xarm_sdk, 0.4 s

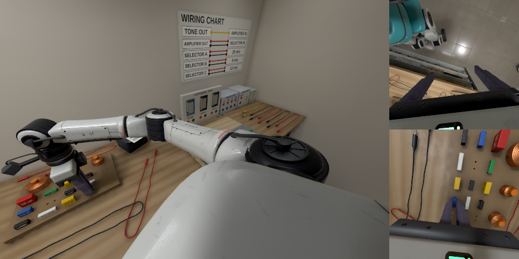R 579 -149 901, 0 0 -100, 89 -46 0, 12. L 270 330 1143, 0 0 -100, 0 100 0, 128. Base. Head -64 35. Camera 107 -79 1357, 36 -74 -57, -90 -44 0
right.set_servo_cartesian([579.1, -148.7, 900.7, -179.9, -0.1, 62.9])
right.set_gripper_position(77)
left.set_servo_cartesian([269.5, 330.5, 1143.0, -180.0, 0.1, -180.0])
left.set_gripper_position(850)
base.move(0.0, 0.0, 0.0)
head.move(-64.2, 34.8)

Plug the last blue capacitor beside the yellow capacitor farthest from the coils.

right.set_servo_cartesian([579.5, -149.5, 883.4, -179.9, 0.1, 62.9])
right.set_gripper_position(0)
left.set_servo_cartesian([270.3, 330.3, 1142.8, -180.0, 0.0, -180.0])
head.move(-64.1, 34.8)
